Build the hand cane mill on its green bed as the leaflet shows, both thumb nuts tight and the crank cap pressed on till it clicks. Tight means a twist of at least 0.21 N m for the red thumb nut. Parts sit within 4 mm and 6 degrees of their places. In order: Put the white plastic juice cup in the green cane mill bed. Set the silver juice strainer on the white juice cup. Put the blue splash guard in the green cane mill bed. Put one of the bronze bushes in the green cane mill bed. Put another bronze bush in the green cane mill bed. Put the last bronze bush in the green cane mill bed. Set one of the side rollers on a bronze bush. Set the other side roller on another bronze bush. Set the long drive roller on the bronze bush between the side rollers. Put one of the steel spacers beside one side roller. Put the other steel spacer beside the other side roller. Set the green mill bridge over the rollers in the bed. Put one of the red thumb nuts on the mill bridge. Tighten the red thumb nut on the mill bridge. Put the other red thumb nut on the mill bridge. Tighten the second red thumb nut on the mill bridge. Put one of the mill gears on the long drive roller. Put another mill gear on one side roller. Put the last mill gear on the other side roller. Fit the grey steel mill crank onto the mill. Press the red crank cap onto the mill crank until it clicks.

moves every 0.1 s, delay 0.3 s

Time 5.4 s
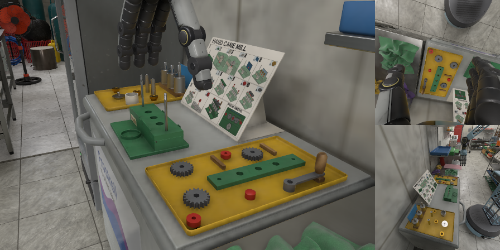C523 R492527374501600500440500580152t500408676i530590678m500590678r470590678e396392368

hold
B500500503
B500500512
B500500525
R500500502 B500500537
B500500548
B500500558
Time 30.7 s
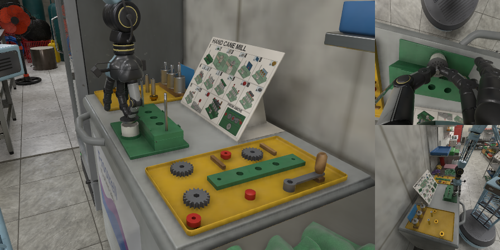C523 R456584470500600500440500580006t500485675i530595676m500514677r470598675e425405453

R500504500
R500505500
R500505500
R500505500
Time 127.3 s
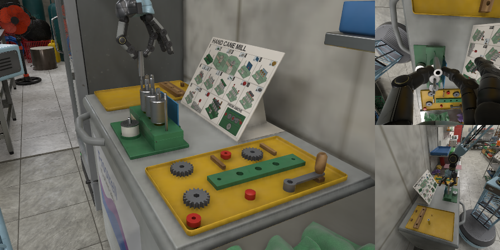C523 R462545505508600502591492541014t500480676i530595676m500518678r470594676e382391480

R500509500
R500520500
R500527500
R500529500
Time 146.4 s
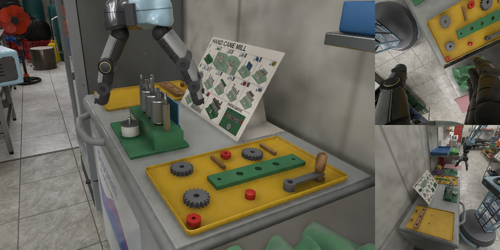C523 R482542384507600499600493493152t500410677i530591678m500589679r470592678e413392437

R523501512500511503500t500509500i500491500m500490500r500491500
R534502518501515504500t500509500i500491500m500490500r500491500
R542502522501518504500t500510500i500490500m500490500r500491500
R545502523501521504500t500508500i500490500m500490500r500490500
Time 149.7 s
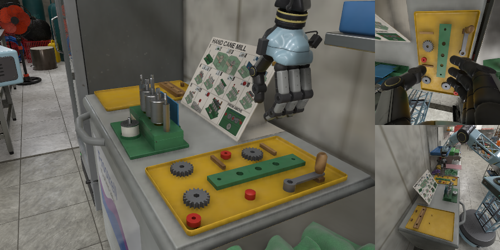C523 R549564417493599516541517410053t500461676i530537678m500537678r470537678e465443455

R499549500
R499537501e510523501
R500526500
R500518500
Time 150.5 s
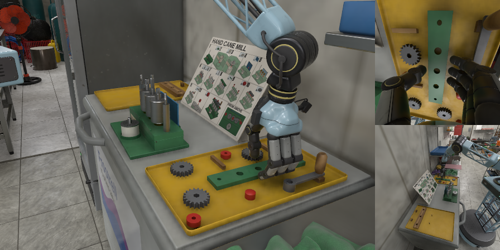C523 R549599417493598516541517410053t500461676i530537678m500537678r470537678e474461453

hold
hold
R500502500t500503500i500497500m500497500r500497500
R500503500t500507500i500494500m500494500r500494500
R499503501500500501500t500510500i500491500m500491500r500491500
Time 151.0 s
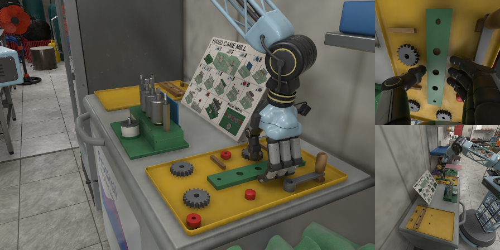C523 R549599417494599515540517410052t500461676i530537678m500537678r470536678e474461453

R499503502t500511500i500489500m500489500r500489500
Rt500511500i500489500m500489500r500489500
Rt500504498i500500499m500499499r500499499
R499502501t500512495i500497498m500497498r500497498
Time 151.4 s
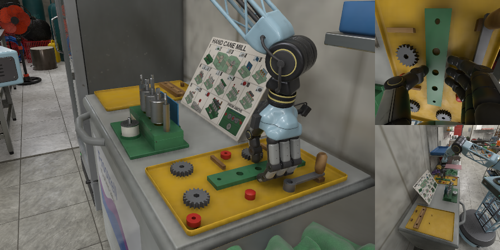C523 R549600417493599515540516410036t500470676i530528678m500528678r470528678e474462453

R499502502t500521491i500493497m500492497r500492497
R500501500i500491497m500491497r500490497
Rt500523492i500488497m500487497r500487497
hold
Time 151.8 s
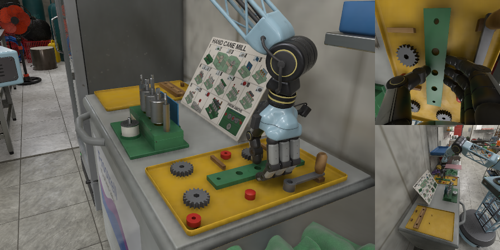C523 R549600417493599515540517410031t500473675i530527677m500527677r470527677e474462453

Rt500523491m500488497
hold
R499496500
R499490500
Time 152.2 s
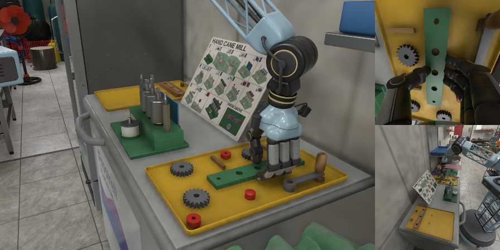C523 R549600417493598516540517410030t500472675i530526677m500526677r470526677e474462453

R500486500
R500485500
R500489500
hold
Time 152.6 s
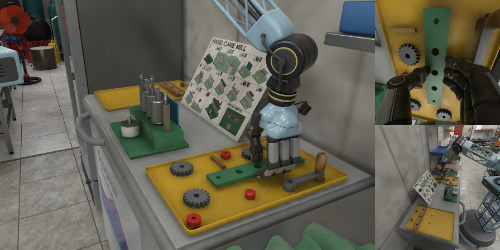C523 R549597417493599516540517410030t500472675i530525677m500526677r470526678e473460453

hold
hold
R500487500
R498473502500499500500
R491458507500495500500
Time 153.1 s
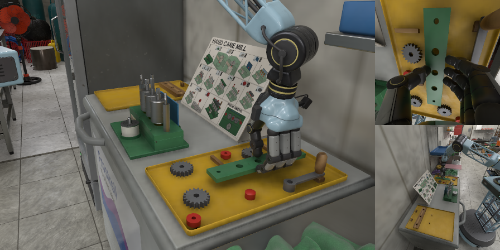C523 R549595417493599515540517410030t500472675i530525677m500526677r470526678e473458453

R482452513500490500500
R473454519500486500500e474459517
R467459524500482501500
R463466528500480501500
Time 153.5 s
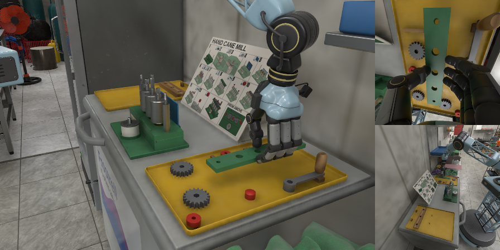C523 R546583419493599515545517412030t500472675i530525677m500526677r470526678e467447456

R461471529500479501500
R458475529500478501500
R458478530500477501500
R458480531500477501500
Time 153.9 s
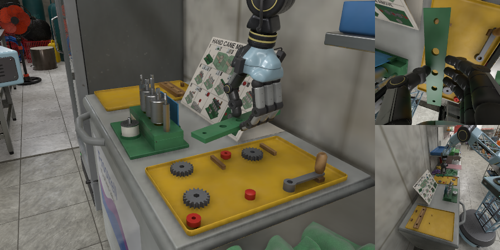C523 R532567429490599512566516427030t500472675i530525677m500526677r470526678e454429463

R458481531500477502500e466471513
R457481531500477502500e465472512
R457481531500477501500e463473509
R457481531500477501500
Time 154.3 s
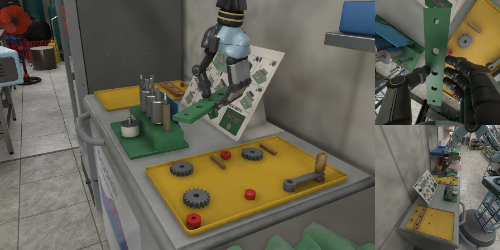C523 R515558441487599508586516452030t500472675i530525677m500526677r470526678e439415468

R457481531500477501500
R458482531500477501500
R457483531500477502500
R457485531500477501500
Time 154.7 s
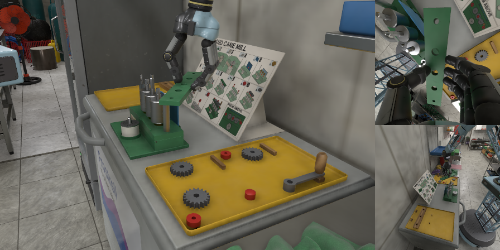C523 R497551454484599503597516483030t500472675i530525677m500526677r470526678e422404471

R457488531500477501500
R459494530500478501500
R464502526500481501500
R475510519500487501500
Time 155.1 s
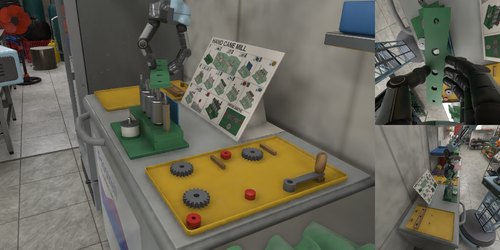C523 R479545468484599497597516516030t500472675i530525677m500526677r470526678e406395470

R487514510500493501500
R495510504
hold
hold
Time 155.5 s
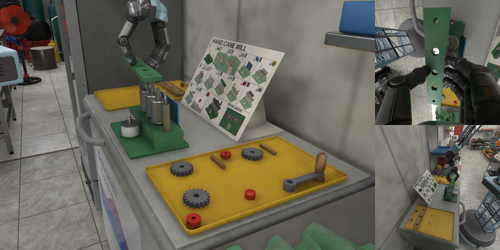C523 R466547477485599493591516539030t500472675i530525677m500526677r470526678e401393471

hold
R500499500
hold
hold
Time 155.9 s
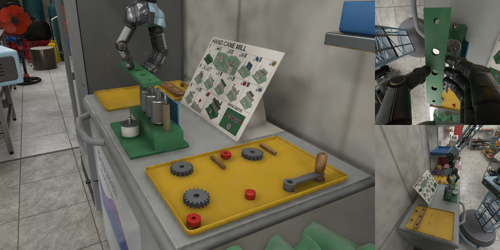C523 R465549478485599493590517540030t500472675i530525677m500526677r470526678e401393471

R509500505499499500500
R519501510499499499500
R524501512499500499500
R521500510499500499500
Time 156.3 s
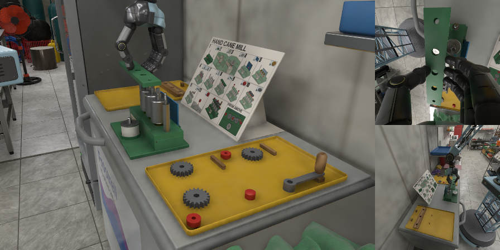C523 R466549478485599493590517540030t500472675i530525677m500526677r470526678e402394472

R512500506499500499500
hold
R500506500
R499512499e505506508
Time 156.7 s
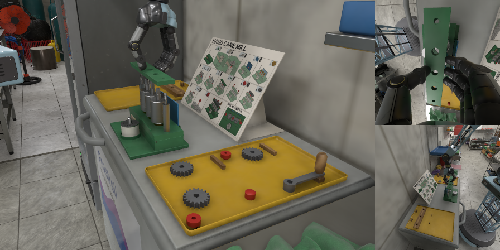C523 R475550482486599491590517540030t500472675i530525677m500526677r470526678e406397476

R500515500
R500513501
R500509499
R500505499
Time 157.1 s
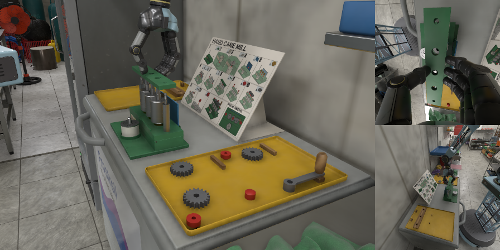C523 R475554482486599491590516540030t500472675i530525677m500526677r470526678e408399478

R500503500i500490498m500489497
R499502500
R500501500
hold
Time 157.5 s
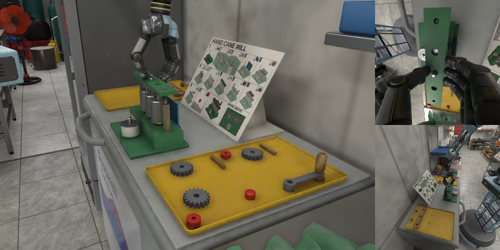C523 R475558482486599491590516540030t500472675i530526677m500526677r470526678e411401480

hold
hold
R500507500
R500515500
R500517500
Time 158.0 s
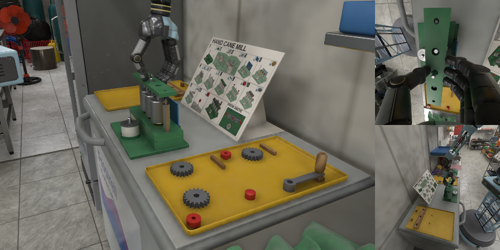C523 R475558482486599491590516540030t500472675i530526678m500526677r470526678e411401480

R501512500
R500509499
hold
hold
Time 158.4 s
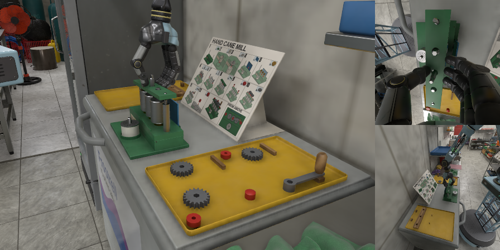C523 R475563482486599491590517540030t500472675i530525678m500525677r470525677e414404482

R499502499
R499497499
R500496499
Ri500490497
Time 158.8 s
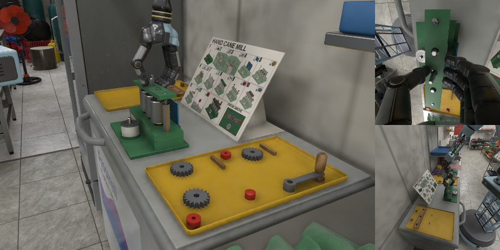C523 R475563482485599491590517540030t500471675i530525677m500525677r470524677e415404483

hold
hold
hold
hold
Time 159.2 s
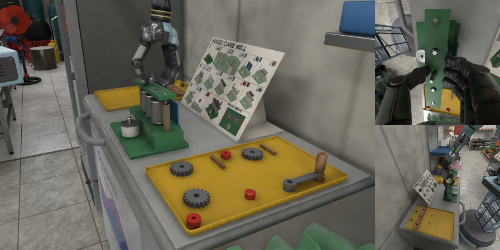C523 R475562482486599491590516540030t500472675i530525678m500525677r470525677e414403482

hold
R500499500502500500500
R500499499503500501500
R500501499
R500505500
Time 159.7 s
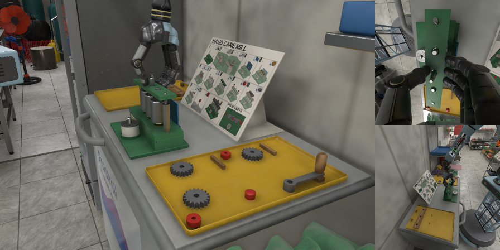C523 R475562482486599492590516540030t500472675i530525678m500525677r470525677e414403481

R499507500501500500500
R500506500
hold
R500501500
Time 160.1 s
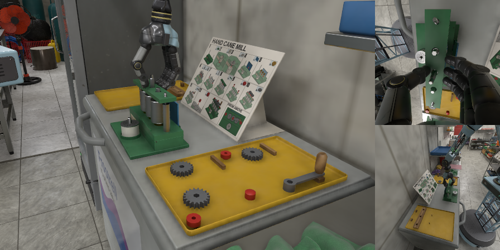C523 R475564482485599495590516541030t500472675i530525678m500525677r470525677e416404480

hold
hold
R500502500t500512496i500495498m500494498r500494498
Rt500499500i500499500m500499500r500499500
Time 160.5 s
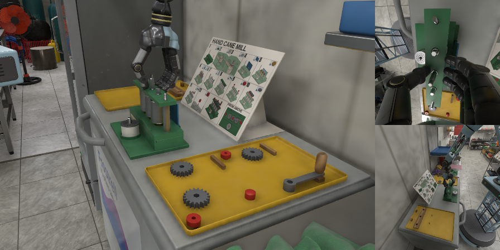C523 R475565482485599495590516541030t500472675i530525677m500525677r470525678e417404480

Ri500501500m500501500r500501500
hold
Rt500499500i500502500m500502500r500502500
R499501500i500502500m500502500r500502500
R499500500t500494500i500505500m500505500r500505500
R499496500t500491500i500507500m500507500r500507500
R499487500t500490500
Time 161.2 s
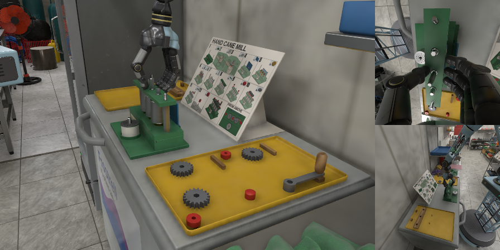C523 R475565482485599495590516541033t500470675i530526677m500526677r470526678e417404480

R500476500t500495500i500504500
R500470500t500500501r500502500
R500471499i500501501
R500482500t500502500m500501500
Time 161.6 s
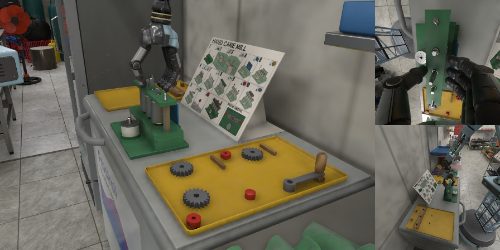C523 R475562482485599495590515541048t500462675i530533677m500533678r470533678e413401478

Rt500501500
hold
hold
Ri500501500m500501501r500501501
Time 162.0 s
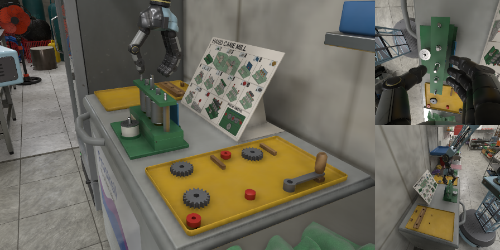C523 R475552482486599495590515541048t500463676i530535678m500534678r470535678e408398475

Rt500492503i500513502m500508503r500514503
Rt500474506i500537503m500526505r500541502
Rt500456503i500572489m500538503r500563494
Rt500454497i500565483m500541498r500564482
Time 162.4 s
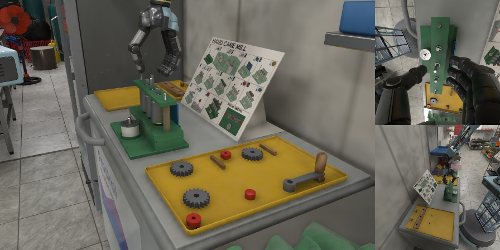C523 R475552482485599495590515541050t500463676i530535678m500536678r470536678e408398475

Ri500542482m500531495r500547478
Rt500483495i500517489
Rt500492497i500512491r500513490
Ri500509493
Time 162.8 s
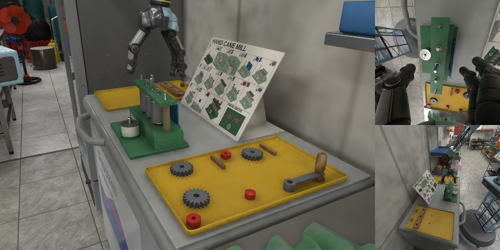C523 R475552482485599495590515541137t500419680i530607669m500579681r470605671e408398475

R501499499500499500500t500500499m500499500
R504493497500495500500t500504500m500495500
R508488493500490499500t500508500i500501499m500492500
R514489487501480499500t500509500m500491500
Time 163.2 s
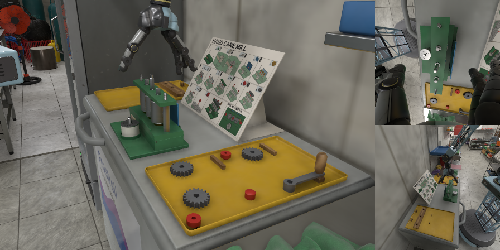C523 R475552482485599495590515541152t500408676i530623658m500590678r470624657e408398475

R520494482501471499500t500510499m500490499
R525499479501466499500t500509499m500490499
R526502478502465498500t500507499m500490499
R526503477502464498500t500506500m500490500
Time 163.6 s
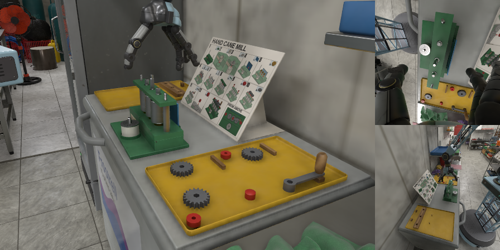C523 R478548479487599493582514555142t500416677i530624657m500581679r470624657e408397472

R526503477502464498500t500507500m500490500
R526503477502464499500t500508500m500489500e514503484
R526503476502464499500t500508500m500489500e514503482
R526503477503464499500t500508500m500489500e515503478
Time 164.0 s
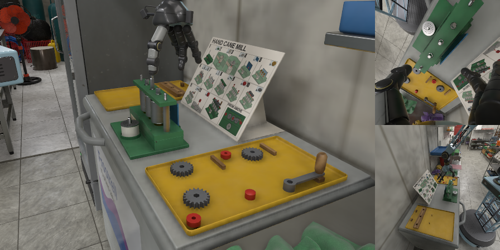C523 R490549469494599490538511592117t500426676i530624657m500566678r470624657e415397464

R526503476503464499500t500508500m500489500
R527503476503464500500t500509500m500489500
R527503477503464500500t500509500m500489500
R526503477502464500500t500509500m500488500
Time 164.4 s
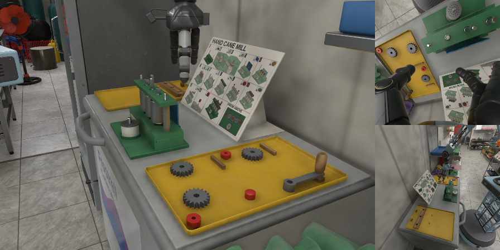C523 R501550459500600492486508599094t500435676i530624657m500553678r470624657e422399455

R526503477502464500500t500509500m500488500
R526503477502463501500t500509500m500488500
R526505476502464501500t500510500m500495500
R525513478502467501500t500511500m500496500
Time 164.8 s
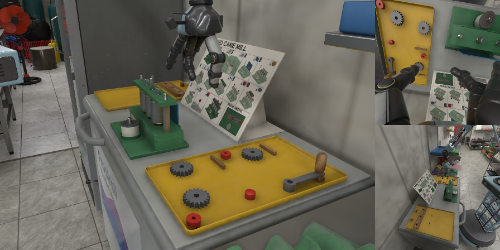C523 R513551449502600496437505578071t500445676i530624657m500539678r470624657e429402443

R522523481502471501500t500512500m500497500
R516538487501479501500t500512499
R510549491500487500500t500508500m500500501e531530482
R504555497500494500500t500506499i500498502m500490498r500498502e530531485
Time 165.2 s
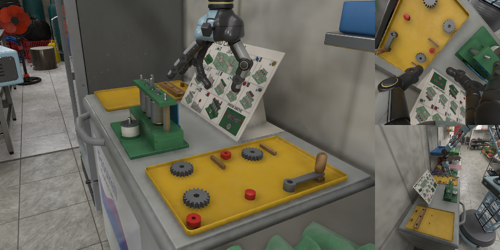C523 R523555439501600499407501537051t500456676i530624657m500531678r470624657e439410430

R501554499t500501500i500501500m500499500r500501500e527531485
R499544501500500499500t500503500e521525490
R499530501t500503500e513517496
R499514500t500503500e506507500
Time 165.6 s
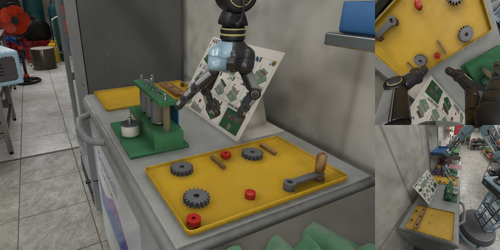C523 R527573436499600500402499520038t500466676i530624657m500527678r470624657e449420425

Re502502501
hold
hold
hold
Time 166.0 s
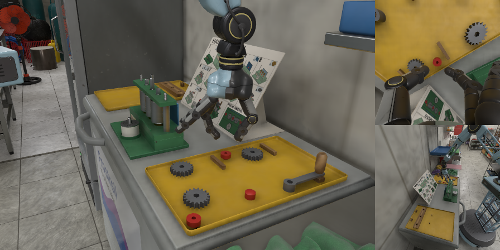C523 R527587436500600500402500520036t500468676i530624658m500528678r470624658e456428422

R501511501t500498500m500503500
R501523501
R501528501
R501524500
